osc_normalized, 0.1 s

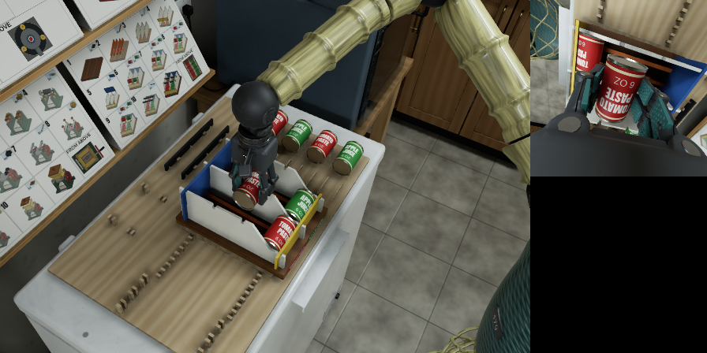R 693 -226 1034, -1 0 -100, 92 -39 0, 53. Camera 600 486 1884, 6 -66 -75, -99 -14 4

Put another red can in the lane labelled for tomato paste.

[0.003, 0.019, -0.007, 0.000, 0.000, 0.000, 0.23]
